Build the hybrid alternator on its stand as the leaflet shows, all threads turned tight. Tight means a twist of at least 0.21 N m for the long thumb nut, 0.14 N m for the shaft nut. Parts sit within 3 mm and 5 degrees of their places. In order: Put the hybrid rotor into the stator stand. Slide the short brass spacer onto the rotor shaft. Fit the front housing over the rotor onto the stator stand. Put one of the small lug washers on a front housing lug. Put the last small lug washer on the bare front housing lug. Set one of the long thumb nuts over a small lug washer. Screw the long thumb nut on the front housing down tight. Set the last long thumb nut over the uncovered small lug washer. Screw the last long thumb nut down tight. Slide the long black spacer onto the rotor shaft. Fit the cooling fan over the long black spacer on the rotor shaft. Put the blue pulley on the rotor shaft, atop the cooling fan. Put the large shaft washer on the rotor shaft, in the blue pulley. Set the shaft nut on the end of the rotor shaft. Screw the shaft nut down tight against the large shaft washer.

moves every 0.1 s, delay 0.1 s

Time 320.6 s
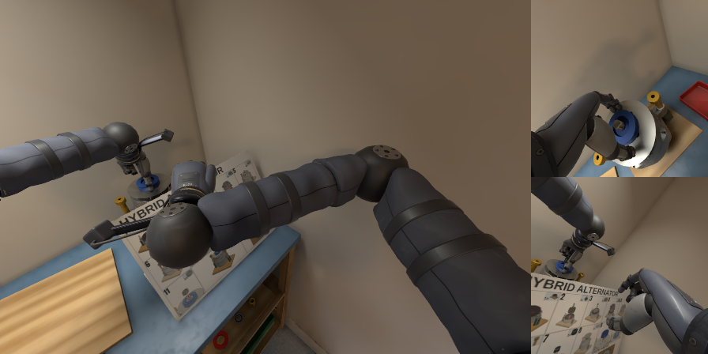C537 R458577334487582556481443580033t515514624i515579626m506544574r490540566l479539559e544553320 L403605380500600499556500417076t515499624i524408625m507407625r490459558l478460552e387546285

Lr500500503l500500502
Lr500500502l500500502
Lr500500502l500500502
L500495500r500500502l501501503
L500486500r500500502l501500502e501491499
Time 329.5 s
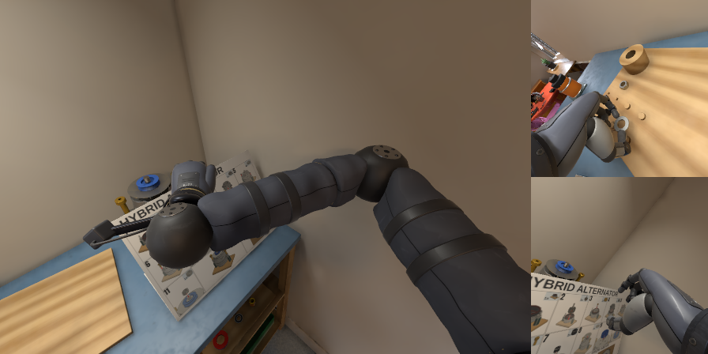C537 R458577334487582556481443580033t515514624i515579626m506544574r490540566l479539559e544553320 L359642264501600500598499522014t518474607i517433608m506457564r490459557l478459552e365560197

L517481544500506500500
L517480544500506500500m500499499r500498499l500499499
L517480543500506500500
L517481544500505500500
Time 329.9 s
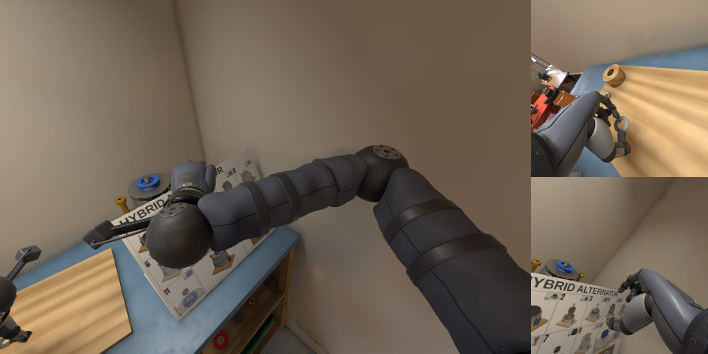C537 R458577334487582556481443580033t515514624i515579626m506544574r490540566l479539559e544553320 L366633284501600500599499512015t517474607i517433608m506455563r490457556l478458551e361560215

L517481544500505500500
Re500500499 L517481544500505500500e503491544
L517480544500504500500
L517480544501504501500
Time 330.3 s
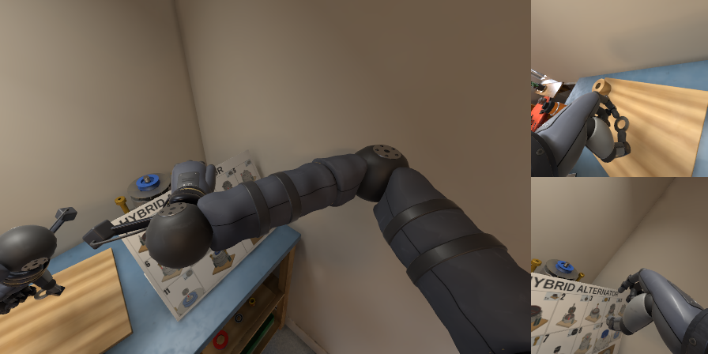C537 R459576334487582556481443580033t515514624i515579626m506544574r490540566l479539559e544553320 L373625304500600500600500505015t517474607i517433608m506455562r490457556l478458551e361557234

L518481543501505500500
L518481543500505500500
L517482544500504500500
L518482544500504500500e518488538
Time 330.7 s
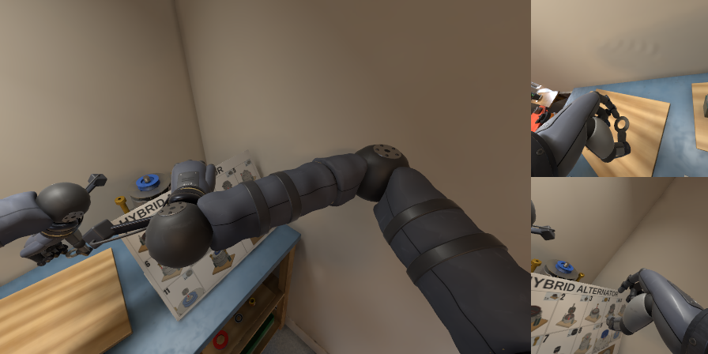C537 R459576334487582556481443580033t515514624i515579626m506544574r490540566l479539559e544553320 L381616323500600500600500498015t517474607i517433608m506455562r490457556l478458551e365553253

L518482544501504500500
L518481544501504500500
L518482544500504500500
L518483544500504500500
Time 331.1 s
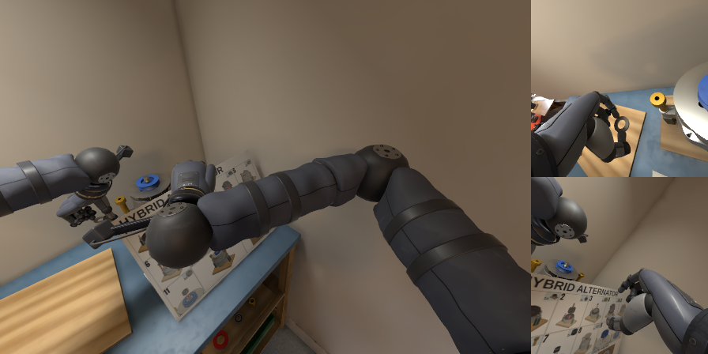C537 R458576334487582556481443580033t515514624i515579626m506544574r490540566l479539559e544553320 L388608343500600500600499492015t517474607i517433608m506455562r490457556l478458551e374549269

L518484544501504500500e528492531
L518484544501504500500e531491530
L518484544501504501500
L518486541501504501500
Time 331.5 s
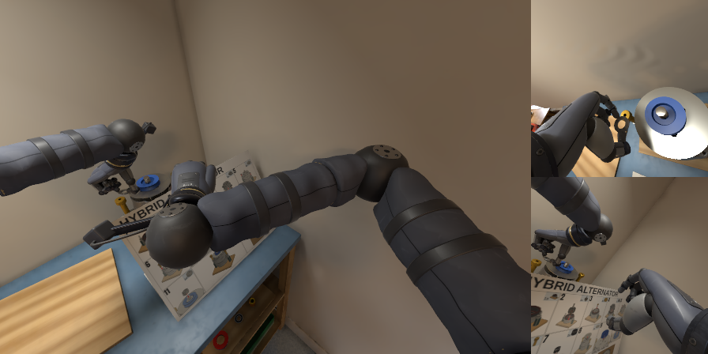C537 R459577334487582556481443580033t515514624i515579626m506544574r490540566l479539559e544553320 L396601363501600499599499486015t517474607i517433608m506455562r490457556l478458551e387546284

L517489537501503500500
L512493528501502500500
L507496517501502500500
L502498508
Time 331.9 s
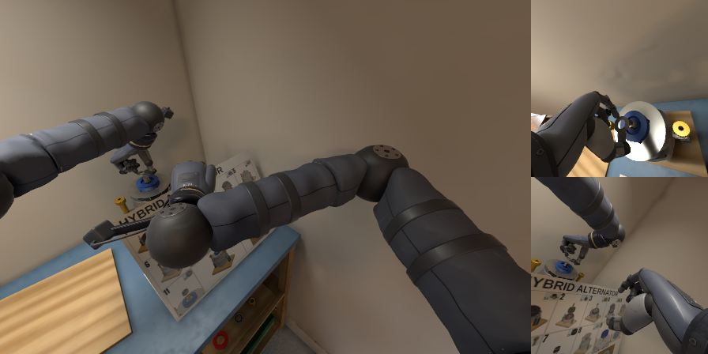C537 R458577334487582556481443580033t515514624i515579626m506544574r490540566l479539559e544553320 L402597378500600500598500482015t517474607i517433608m506455562r490457556l478458551e401546295

hold
hold
hold
L500506499501500505500
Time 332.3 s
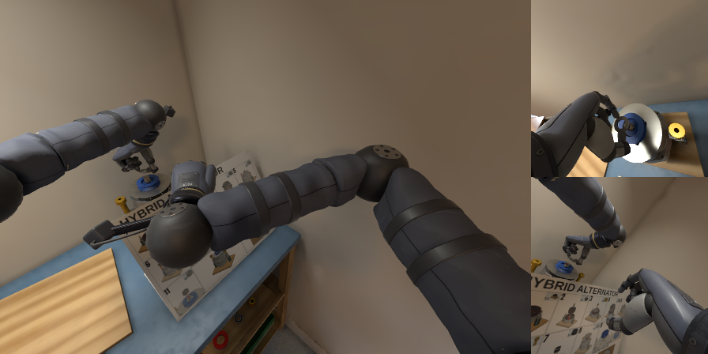C537 R459577334487582556481443580033t515514624i515579626m506544574r490540566l479539559e544553320 L403597379501600500598500481015t517474607i517433608m506455562r490457556l478458551e403546297

L499511499501500508500
L499512500500500506500
L499509500
L500507499
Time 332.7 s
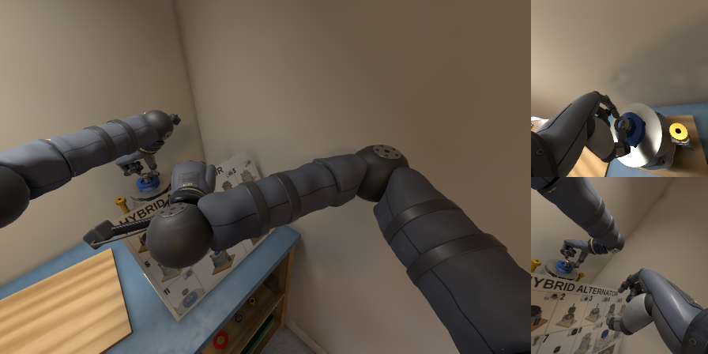C537 R458577334487582556481443580033t515514624i515579626m506544574r490540566l479539559e544553320 L402601379492600501598508481015t517474607i517433608m506455562r490457556l478458551e404548297

L500506499
hold
L500501500
hold
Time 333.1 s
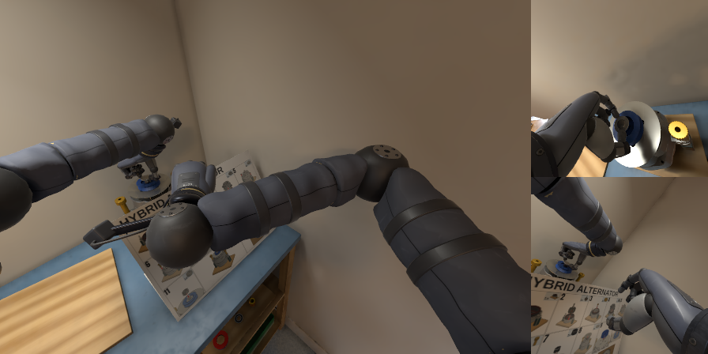C537 R459577334487582556481443580033t515514624i515579626m506544574r490540566l479539559e544553320 L402603379492600501598508481015t517474607i517433608m506455562r490457556l478458551e404549297

hold
L500504500
L500508500e501500500
hold
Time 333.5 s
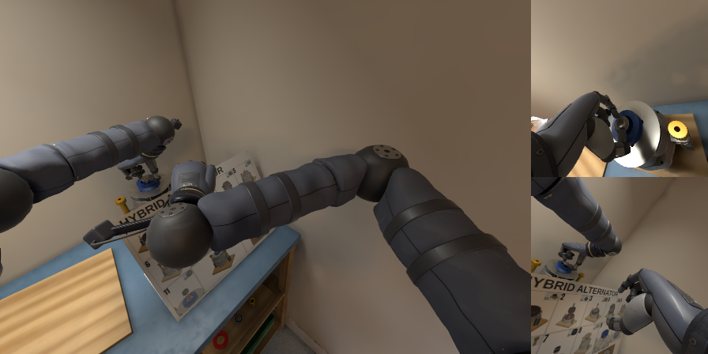C537 R458577334487582556481443580033t515514624i515579626m506544574r490540566l479539559e544553320 L402605379492600501598508481015t517474607i517433608m506455562r490457556l478458551e404549297

hold
hold
Li501505498
Lt500499500i500502500
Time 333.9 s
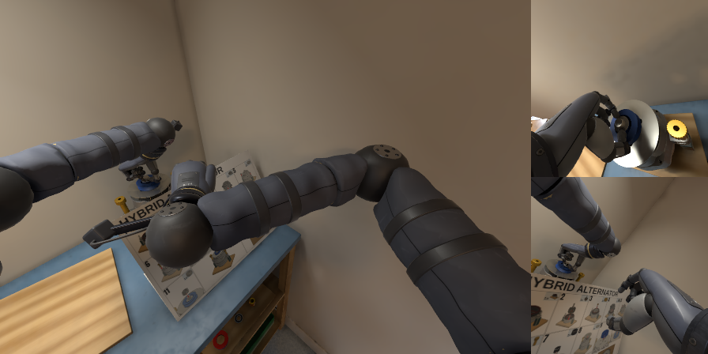C537 R458576334487582556481443580033t515514624i515579626m506544574r490540566l479539559e544553320 L402605379492600501598508481015t517474607i517433608m506455562r490457556l478458551e404549297

Lt500501500i500499500
Lt500503500i500498500
Lt500504500i500496500
Lt499505500i499493500m500501504r500501502l500501501
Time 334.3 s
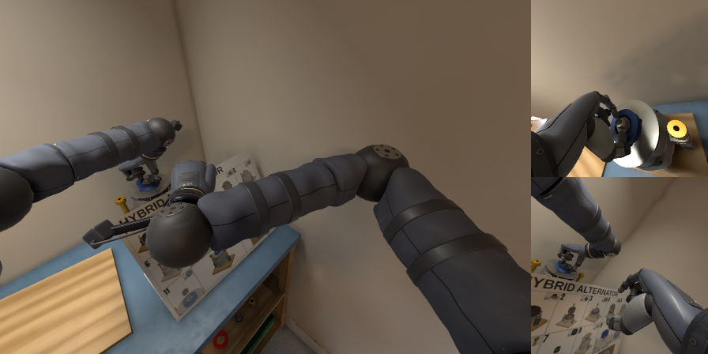C537 R458576334487582556481443580033t515514624i515579626m506544574r490540566l479539559e544553320 L402605379492600501598508481017t517476607i517432609m506455562r490457556l478458551e404549297

Li499495499m500501506r500502506l501503503
Lr500502504l501502506
Lm500500506r500503504l501501503
Lm500500506r500502504l500500502
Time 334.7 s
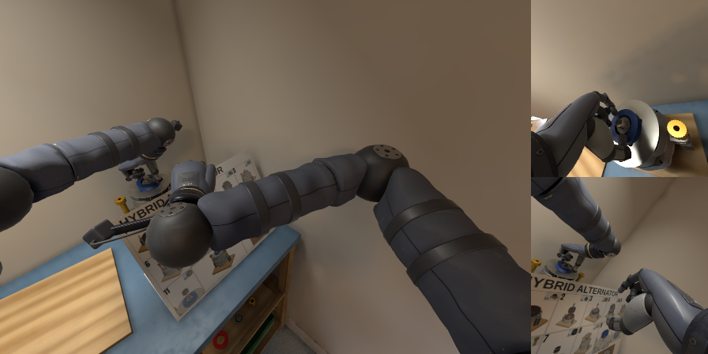C537 R458576334487582556481443580033t515514624i515579626m506544574r490540566l479539559e544553320 L402605379492600501598508481024t516480607i517427608m506456568r490459560l479460555e404549297

L500499500l500500502
L500491500m500500503
L501482500r500500502
L501479499l500500502
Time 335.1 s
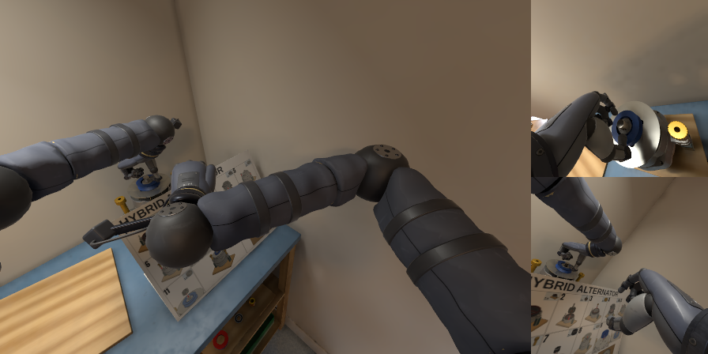C537 R459576334487582556481443580033t515514624i515579626m506544574r490540566l479539559e544553320 L402603379492600501598508481024t516480607i516426608m506456574r490461564l478460557e404548297

L500481499r500499501
L500489500r500499501
Ll501500501
hold
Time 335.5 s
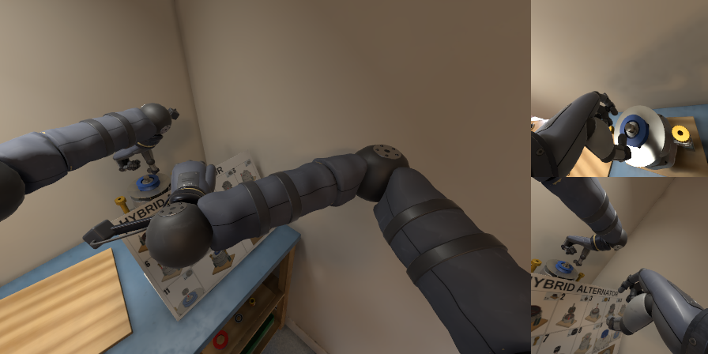C537 R458576334487582556481443580033t515514624i515579626m506544574r490540566l479539559e544553320 L402596379492600501598508481024t516480607i516426608m506456574r490460566l478460559e404545297

hold
hold
Lt501501504i500497506m500500505
Lt502509513i501487515m499495523
Lt500521517i503476516m499472544
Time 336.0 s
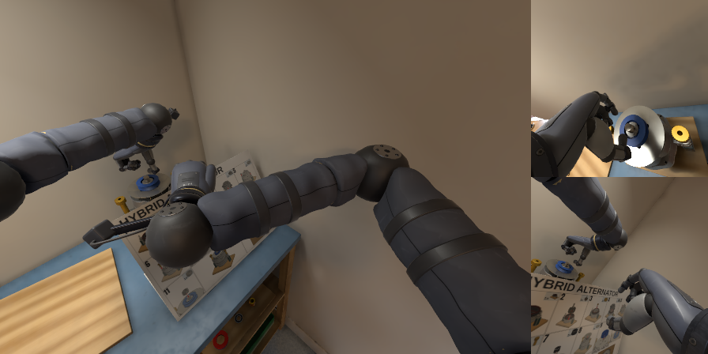C537 R458576334487582556481443580033t515514624i515579626m506544574r490540566l479539559e544553320 L402596379492600501598508481025t517481609i516424611m506456577r490460566l479460559e404545297

Lt499528512i505474510m500449544
Lt499523504i505485503m501448528
Lt499513499i505493499m501462508
Lt499505499i503497499m501481500
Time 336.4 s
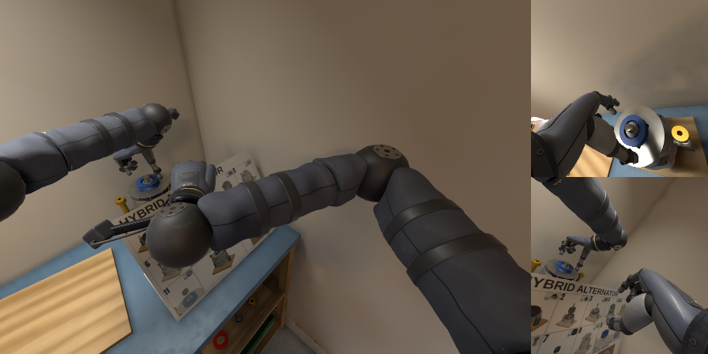C537 R458576334487582556481443580033t515514624i515579626m506544574r490540566l479539559e544553320 L402596379492600501598508481092t517509624i521397625m506406626r490460566l479460559e404545297

hold
L499500498t499491501i500506501m500505500
L493498492t499483501i500516501m500513500
L486496485501498501500i500516501m500513500
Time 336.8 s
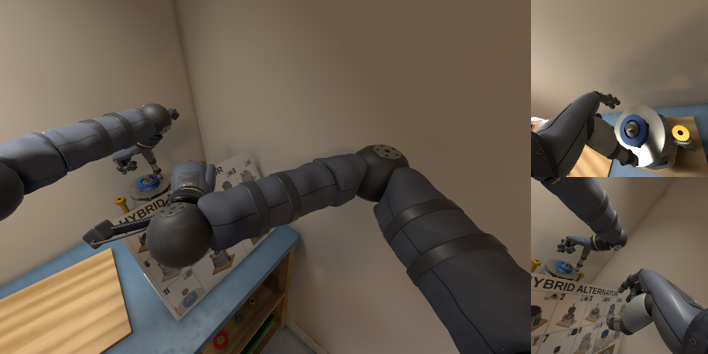C537 R458576334487582556481443580033t515514624i515579626m506544574r490540566l479539559e544553320 L401596378492600501598508481094t515507624i523398625m506398625r490460566l479460559e404545297

L479500474501497501500t500487500i500512500m500512500
L473506464500496500500t500486500i500512500m500512500e464497475
L470510460500495500500t500487500i500512500m500512500e463499471
L471512460500495500500t500493500i500511500m500512500e466502470
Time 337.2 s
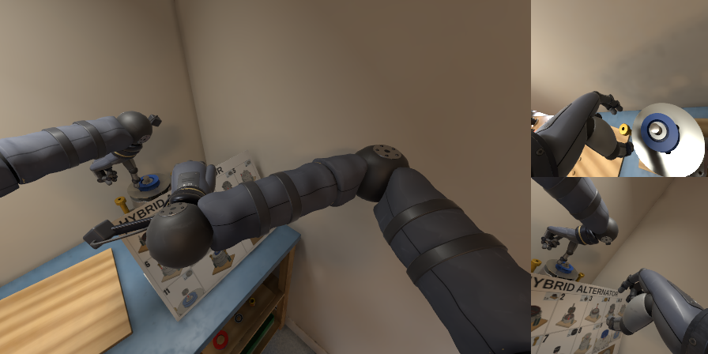C537 R459577334487582556481443580033t515514624i515579626m506544574r490540566l479539559e544553320 L391598366491600502599509486058t515489624i523417625m506414625r490460566l479460559e392544289

L472514460499495500500t500497500i500505500m500505500
L472514460499494500500t500498500i500503500m500505500
L472515459500493500500m500501500
L472516459500492500500t500493499i500504499m500503499r500500497l500500498
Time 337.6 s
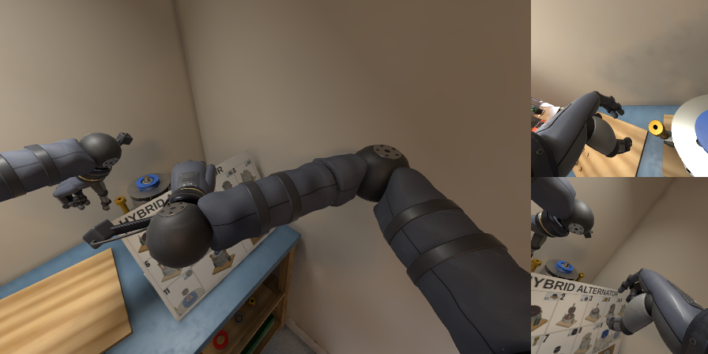C537 R458576334487582556481443580033t515514624i515579626m506544574r490540566l479539559e544553320 L379604347491600501599509495044t515483624i523424625m506423625r490460566l479460559e377546274

L473516460500492500500t500499500i500501500m500501500r499500500l500501500e480506469
L473517460500491500500t500496500i500502500m500503500r500500499l500500499
L473517460500491499500t500503501i500498501m500500501r500500502l500500501
L473517460499490499500l500500501
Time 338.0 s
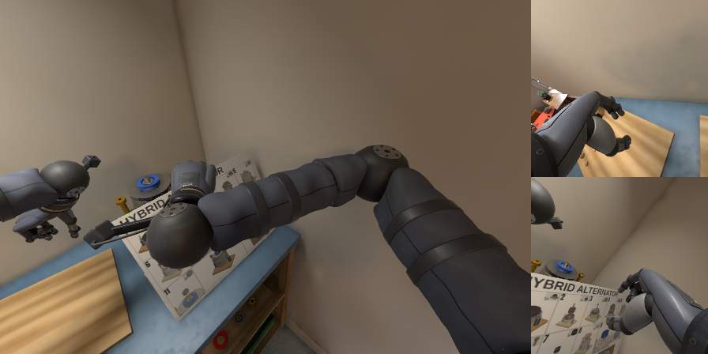C537 R458577334487582556481443580033t515514624i515579626m506544574r490540566l479539559e544553320 L367611329491600500599509508038t515479624i523427625m506425625r490460565l479461558e368550259

L473517460500489499500
L473517460500489499500t500501500
L473517460500488499500
L474517460500487499500
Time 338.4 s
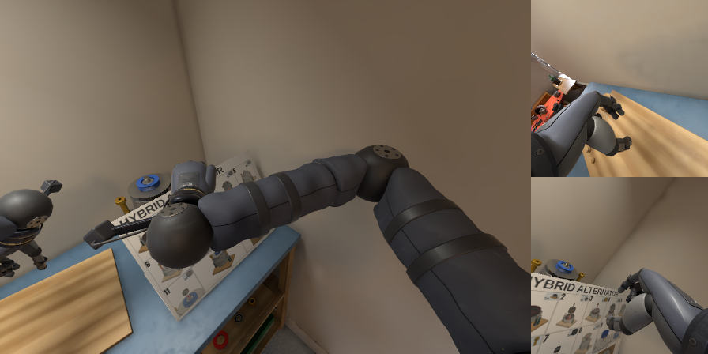C537 R459577334487582556481443580033t515514624i515579626m506544574r490540566l479539559e544553320 L355619311493600499597507524042t515482625i523425626m506425625r490460566l478461560e362554244

L474517459500487499500
L473517460501486499500
L473517460501485498500
L474516459500484498500
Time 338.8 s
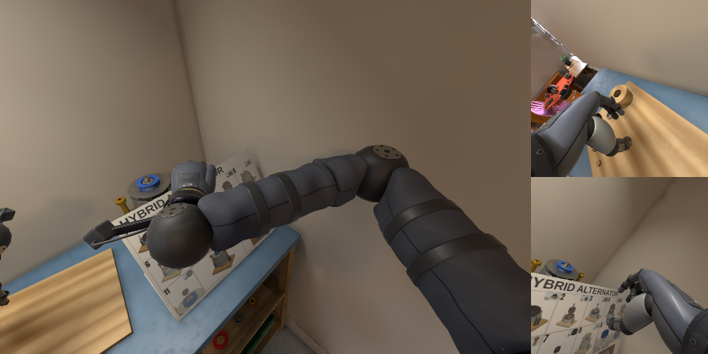C537 R459577334487582556481443580033t515514624i515579626m506544574r490540566l479539559e544553320 L343627293495600499590505544042t515482625i523425626m506425625r490460566l478461560e360558229

L475516459500483498500
L475515461501482499500
L477514463501482499500
L480512466501484498500
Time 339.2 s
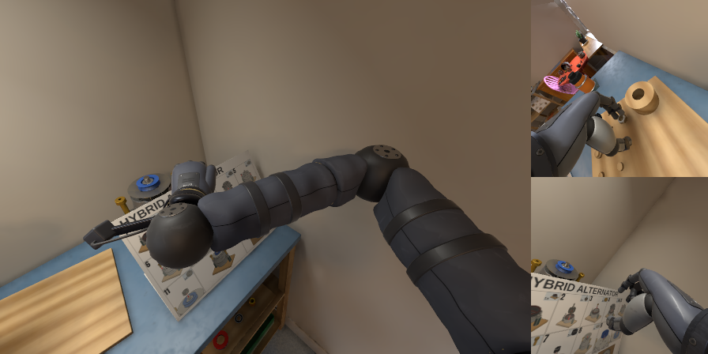C537 R459577334487582556481443580033t515514624i515579626m506544574r490540566l479539559e544553320 L332634275498600500575502566042t515482625i523425626m506425625r490460566l478461560e360559218

L485509474501487499500
L491505484500491500500e502503492
L496502492
L499500498500499500500
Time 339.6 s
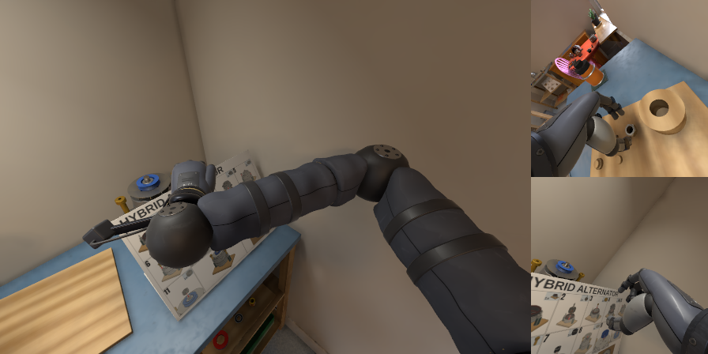C537 R459576334487582556481443580033t515514624i515579626m506544574r490540566l479539559e544553320 L327637265500600500562500578042t515482625i523425626m506425625r490460566l478461560e361559212

hold
hold
L502507500
L504514500500500499500
L503517500
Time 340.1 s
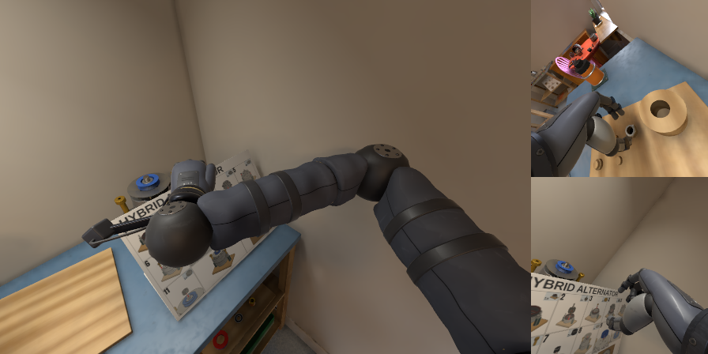C537 R458576334487582556481443580033t515514624i515579626m506544574r490540566l479539559e544553320 L327638265500600500562500578042t515482625i523425626m506425625r490460566l478461560e361560212

L502517499499499500500
L501515499
L501512500
L500507500
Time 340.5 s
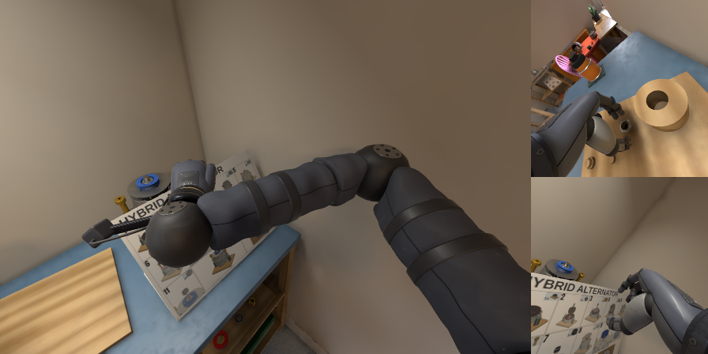C537 R459576334487582556481443580033t515514624i515579626m506544574r490540566l479539559e544553320 L328646264500600499561500579042t515482625i523425626m506425625r490460566l478461560e361560216

L500502500
hold
hold
Lt500495500i500506500m500505500
Lt500494500
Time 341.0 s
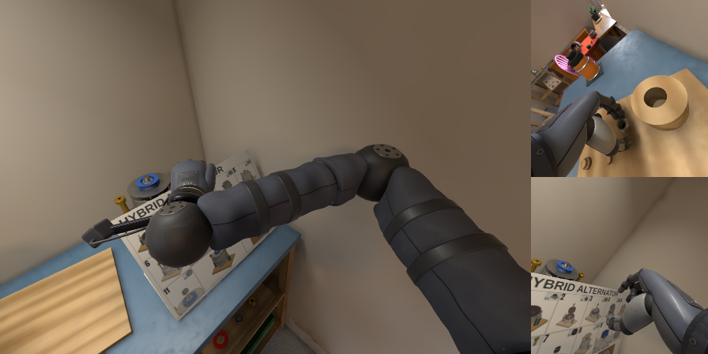C537 R458576334487582556481443580033t515514624i515579626m506544574r490540566l479539559e544553320 L328648264500600499561500579042t515482625i523425626m506425625r490460566l478461560e360560217

Li500506500m500505500
Lt500495500i500507500m500505500
Lt500495500i500507500m500505500
Lt500495500i500507500m500505500
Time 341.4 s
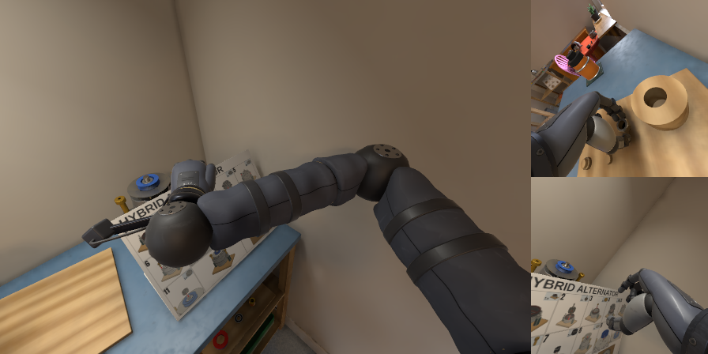C537 R459576334487582556481443580033t515514624i515579626m506544574r490540566l479539559e544553320 L328648264500600499561500579029t515476625i523432626m506431626r490460566l478461560e360560217

Lt500498500i500502500m500505500
Lt500500499m500505500
Li500501499m500506500
Lt500495499i500505499m500501499
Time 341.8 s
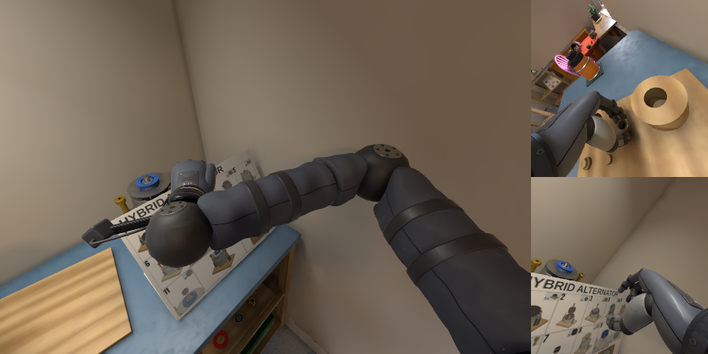C537 R459576334487582556481443580033t515514624i515579626m506544574r490540566l479539559e544553320 L328647264500600499561500579023t515474625i524435626m506436626r490460566l478461560e360560217

Lt501488498i499507498m500502498r500500498l500500499
Lt501485497i499508498m500502498r500500497l501500497
Lt501488497
Lr500500497
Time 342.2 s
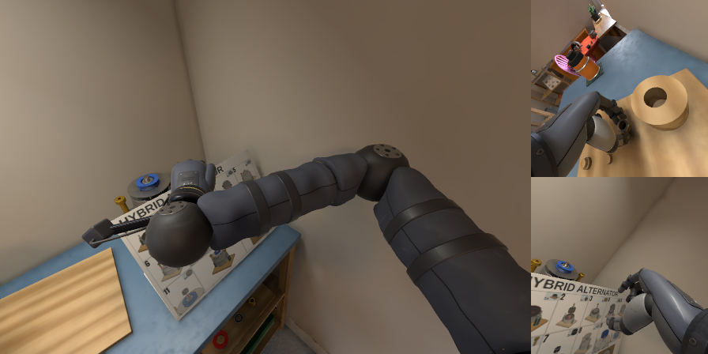C537 R459576334487582556481443580033t515514624i515579626m506544574r490540566l479539559e544553320 L328648264500600499561500579020t514472624i524437626m506438625r490460565l478461558e360560217

Lt502489498r500500497l501499497
hold
Lr500500497
L500499500r500500497l500500498
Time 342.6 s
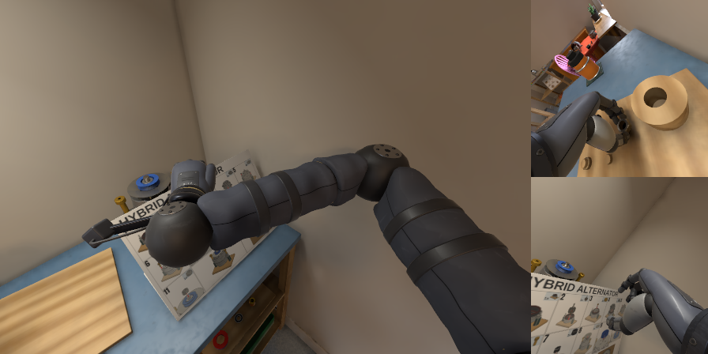C537 R459576334487582556481443580033t515514624i515579626m506544574r490540566l479539559e544553320 L328648264500600499561500579020t514472624i524437626m506438625r490460561l479460555e360560217

L500493500
L501486501501501500500i498508497r500499497l500500498
L504484505500503500500
L509485512500506500500
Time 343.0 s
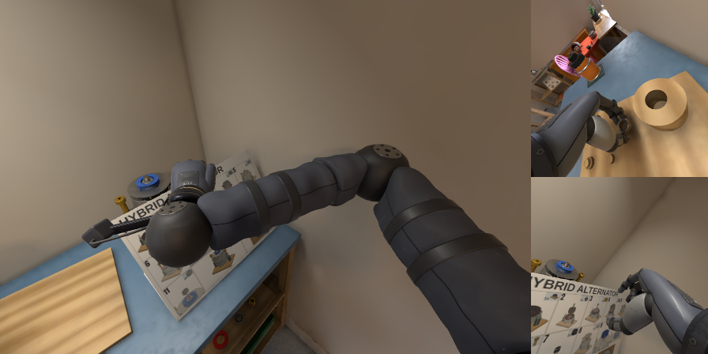C537 R459576334487582556481443580033t515514624i515579626m506544574r490540566l479539559e544553320 L328644264500600500562500579020t514472625i524437626m506438625r490460558l479460553e361560215

L516484524500511500500t502489497i499509498r499499499l500499499
L523481534500515500500
L526480539500517500500
L527480541500516500500r500498499l500499499e499496522
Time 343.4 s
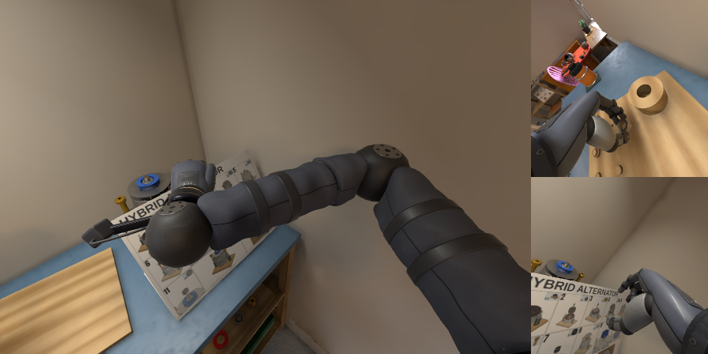C537 R459576334487582556481443580033t515514624i515579626m506544574r490540566l479539559e544553320 L335637274500600500573500568019t515472624i524436626m506438625r490459557l479459552e360559218

L528479540500515500500e499494526
Re500499499 L528479540500516500500e501492527
L527480540500516500500e502493528
Re500500499 L527480540500515500500e503492530
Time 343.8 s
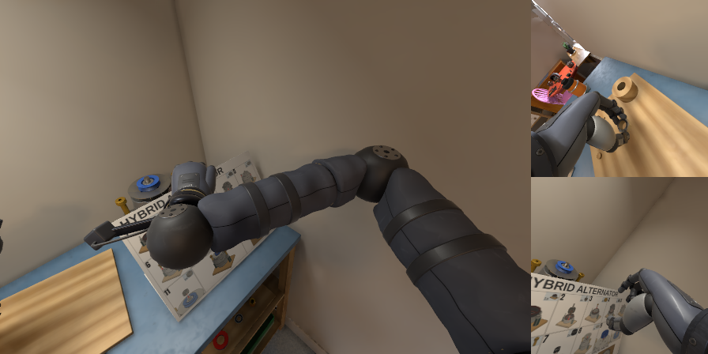C537 R458577334487582556481443580033t515514624i515579626m506544574r490540566l479539559e544553320 L346629293500600500588500548019t515472624i524436626m506438625r490457556l478458551e360558228

L528480540500515500500
L527479541500515500500
L527480540500515500500
L528480540500515500500
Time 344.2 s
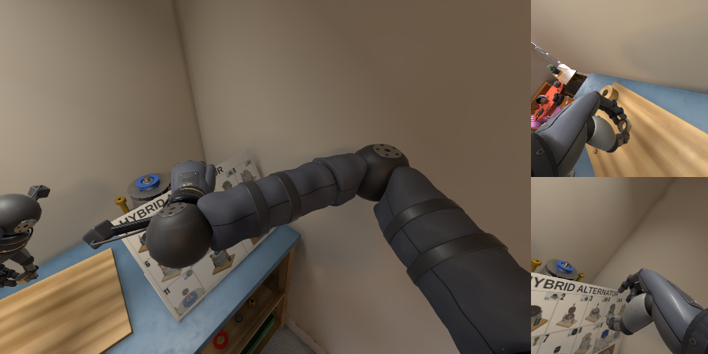C537 R459576334487582556481443580033t515514624i515579626m506544574r490540566l479539559e544553320 L358619311500600499597501526019t515472624i524436626m506438625r490457556l478458551e362554242

L528480540500515500500
L527480540501516500500e512488529
L527481540501516500500e514486529
L528480541500516500500
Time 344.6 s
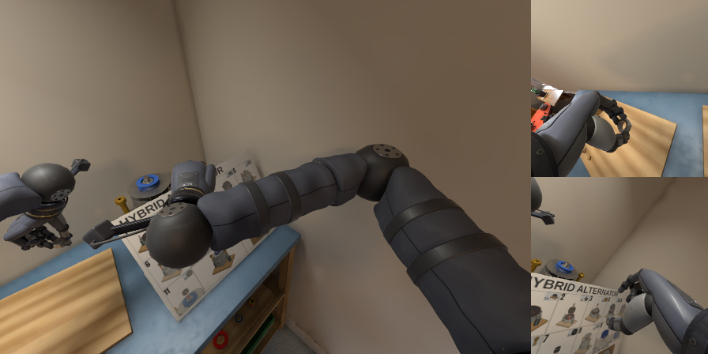C537 R459577334487582556481443580033t515514624i515579626m506544574r490540566l479539559e544553320 L370611329499600499600501502019t515472624i524436626m506438625r490457556l478458551e366549256

L528481541500516500500
L528482540501516500500
L528482540501516500500
L528482540500517500500t503489498i498510497
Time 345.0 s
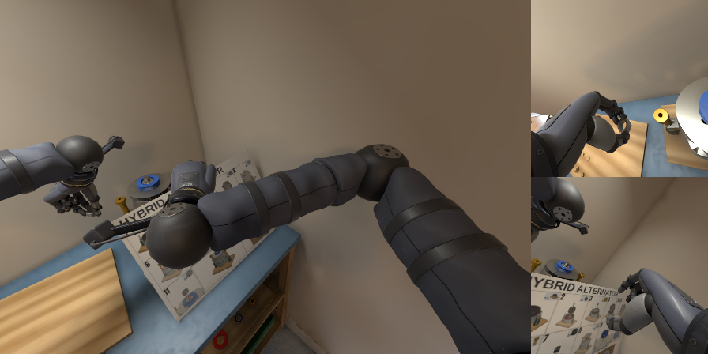C537 R458577334487582556481443580033t515514624i515579626m506544574r490540566l479539559e544553320 L382602348499600500597501478019t515472624i524436626m506438625r490457556l478458551e374545269

L528483541500517500500e522490524
L528485541501517500500t503487497i498511497
L527486540501518500500t502485496i498511496m500503499
L525489536500517500500i498512496
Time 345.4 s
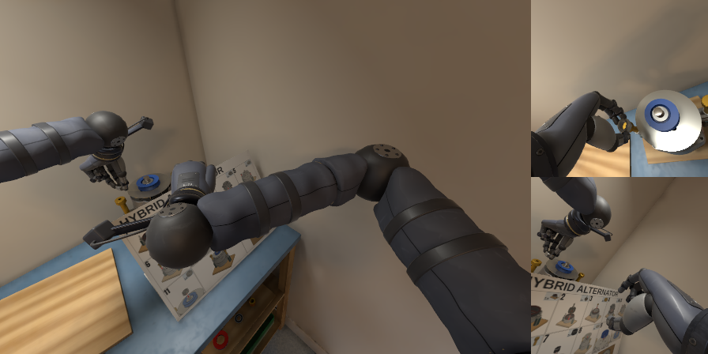C537 R458577334487582556481443580033t515514624i515579626m506544574r490540566l479539559e544553320 L394595366499600500588501453019t516472625i524437626m506438625r490457556l478458551e384541280

L519493527501513500500
L512497518501509500500
L505499508501505500500
hold
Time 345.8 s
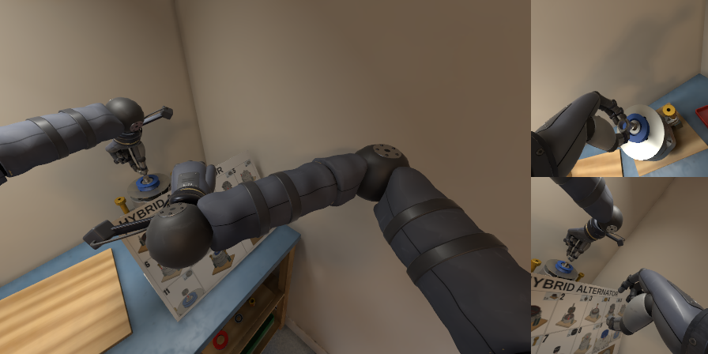C537 R458577334487582556481443580033t515514624i515579626m506544574r490540566l479539559e544553320 L403592379499600499577500436019t515472625i524437626m506439625r490457556l478458551e391542287

L500500499
hold
L500501500
L497506500
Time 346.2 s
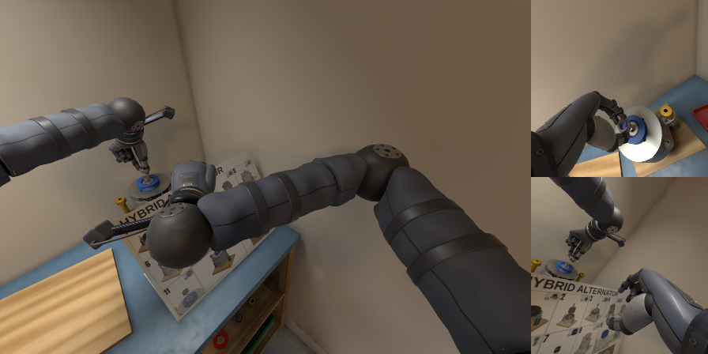C537 R459577334487582556481443580033t515514624i515579626m506544574r490540566l479539559e544553320 L403592379499600500576501435019t515472625i524437626m506439625r490457556l478458551e391542288

L495511500
L497512500500500499500
L499510500
L500507500
